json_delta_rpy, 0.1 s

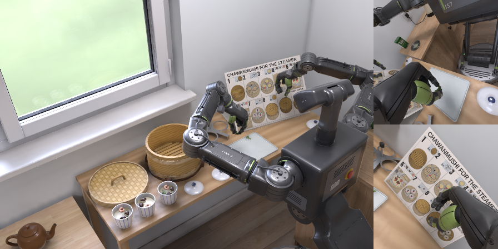R 462 -330 191, -1 1 -100, 100 -1 -1, 21, tips 16 29 125, 23 65 125, 6 65 125, -10 40 66, -22 39 59. L 421 17 164, 5 6 -100, 66 74 8, 3, tips 15 -34 125, 16 -59 126, 7 -44 73, -10 -40 64, -22 -39 58. Base. Camera -560 1037 1263, 64 -49 -60, -64 -77 -5

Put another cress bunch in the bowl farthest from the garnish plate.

{"right": {"position": {"x": -0.2, "y": 0.8, "z": 0.3}, "grip": 0.23}, "left": {"position": {"x": 2.2, "y": 26.5, "z": 0.2}, "rotation": {"roll": 0.3, "pitch": -0.4, "yaw": 0.6}, "grip": 0.00}}
